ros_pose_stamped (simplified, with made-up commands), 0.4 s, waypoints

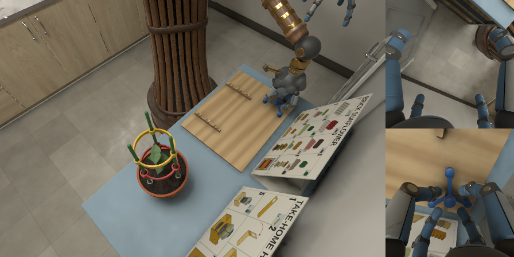R 602 358 66, 0 0 -100, -11 99 0, 53, tips 0 -35 179, 38 0 179, 0 38 179, -38 0 179. L 331 602 294, 0 -1 -100, 37 -93 1, 195, tips 0 110 179, 110 0 179, 0 -110 179, -110 0 179. Base. Camera 1127 -158 859, -50 10 -86, 21 98 0
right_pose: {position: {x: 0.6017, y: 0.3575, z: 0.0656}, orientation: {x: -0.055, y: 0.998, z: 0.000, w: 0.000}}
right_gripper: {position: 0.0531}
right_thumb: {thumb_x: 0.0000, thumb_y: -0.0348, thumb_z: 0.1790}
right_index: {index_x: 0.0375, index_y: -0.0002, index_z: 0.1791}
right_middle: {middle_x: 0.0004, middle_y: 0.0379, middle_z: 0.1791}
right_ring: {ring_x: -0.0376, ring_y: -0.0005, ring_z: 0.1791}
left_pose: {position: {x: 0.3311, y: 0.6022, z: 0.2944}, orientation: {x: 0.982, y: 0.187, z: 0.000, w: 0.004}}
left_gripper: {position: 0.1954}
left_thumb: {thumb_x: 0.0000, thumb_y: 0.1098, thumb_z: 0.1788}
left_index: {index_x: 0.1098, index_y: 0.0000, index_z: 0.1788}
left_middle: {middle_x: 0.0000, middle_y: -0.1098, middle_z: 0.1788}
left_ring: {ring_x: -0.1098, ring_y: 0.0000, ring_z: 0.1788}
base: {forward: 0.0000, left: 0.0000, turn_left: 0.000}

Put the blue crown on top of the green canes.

right_pose: {position: {x: 0.6027, y: 0.3579, z: 0.0623}, orientation: {x: -0.055, y: 0.999, z: 0.000, w: 0.000}}
right_gripper: {position: 0.0177}
right_thumb: {thumb_x: 0.0000, thumb_y: -0.0164, thumb_z: 0.1791}
right_index: {index_x: 0.0176, index_y: -0.0002, index_z: 0.1793}
right_middle: {middle_x: 0.0004, middle_y: 0.0179, middle_z: 0.1794}
right_ring: {ring_x: -0.0177, ring_y: -0.0005, ring_z: 0.1793}
left_pose: {position: {x: 0.3310, y: 0.6023, z: 0.2944}, orientation: {x: 0.982, y: 0.187, z: 0.000, w: 0.004}}
base: {forward: -0.0001, left: 0.0001, turn_left: 0.000}
